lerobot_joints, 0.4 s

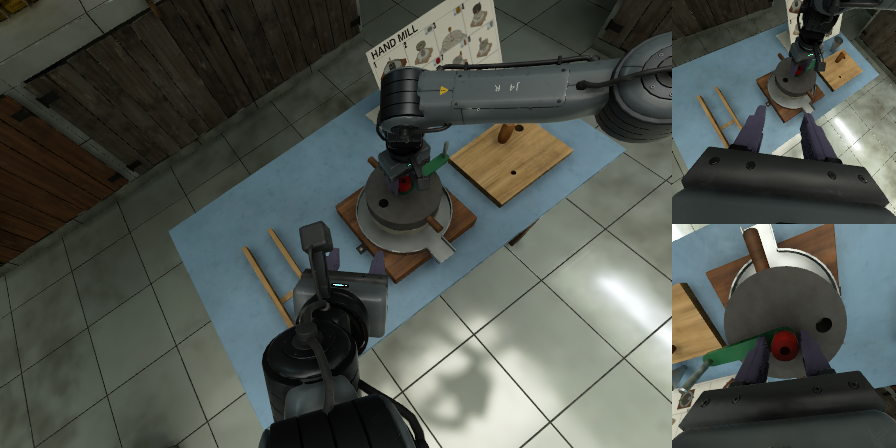R joints 89 15 -115 29 -76 21 146, 661 -300 200, 0 0 -100, 62 78 0, 45. L joints 107 22 -102 76 -44 26 -95, 637 -27 442, 19 -65 -73, -96 -27 -1, 50. Torso joints 454. Base. Camera 539 77 867, 31 -31 -90, -90 -39 -18
{"right_j1.pos": 88.5, "right_j2.pos": 14.6, "right_j3.pos": -114.9, "right_j4.pos": 29.2, "right_j5.pos": -75.7, "right_j6.pos": 21.0, "right_j7.pos": 146.1, "right_grip.pos": 48, "left_j1.pos": 106.9, "left_j2.pos": 22.4, "left_j3.pos": -101.7, "left_j4.pos": 76.1, "left_j5.pos": -43.9, "left_j6.pos": 26.5, "left_j7.pos": -94.7, "left_grip.pos": 53, "t1.pos": 454.0, "forward.pos": 0.0, "left.pos": 0.0, "turn_left.pos": 0.0}

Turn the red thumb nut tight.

{"right_j1.pos": 90.2, "right_j2.pos": 15.4, "right_j3.pos": -120.3, "right_j4.pos": 33.4, "right_j5.pos": -72.3, "right_j6.pos": 24.9, "right_j7.pos": 126.5, "right_grip.pos": 53, "left_j1.pos": 106.8, "left_j2.pos": 22.4, "left_j3.pos": -101.8, "left_j4.pos": 76.1, "left_j5.pos": -43.8, "left_j6.pos": 26.4, "left_j7.pos": -94.8, "left_grip.pos": 53, "t1.pos": 455.4, "forward.pos": 0.0, "left.pos": 0.0, "turn_left.pos": 0.0}
